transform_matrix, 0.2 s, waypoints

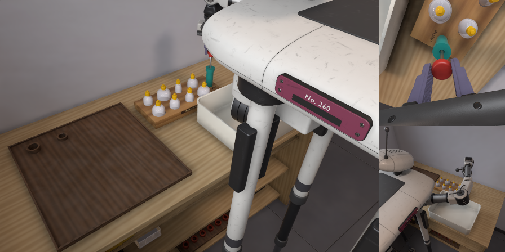R 686 -234 955, 0 0 -100, 75 67 0, 28. Base. Camera -169 538 1528, 60 -47 -64, -61 -79 1
matrix: -0.666 0.746 0.002 0.686 0.746 0.666 -0.001 -0.234 -0.002 0.000 -1.000 0.955; gripper: 0.028
base: 0.000 0.000 0.000

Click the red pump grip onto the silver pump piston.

matrix: -0.676 0.737 0.006 0.686 0.737 0.676 0.002 -0.234 -0.002 0.006 -1.000 0.940; gripper: 0.018
